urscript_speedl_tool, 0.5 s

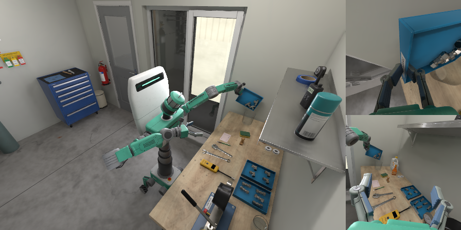R 162 680 796, 94 7 34, 34 -6 -94, 116. L 738 836 1556, 45 75 49, 71 3 -70, 4. Base. Camera 2036, 0 58 81, 100 0 0

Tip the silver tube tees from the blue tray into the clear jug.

speedl(in_tool([0.000, 0.000, 0.000, 0.00, 0.00, 0.00]), a=5) # right
rq_move(0) # right
speedl(in_tool([-0.012, 0.019, 0.008, 0.07, 0.31, 0.02]), a=5) # left
rq_move(255) # left
set_base([0.000, 0.000, 0.000])
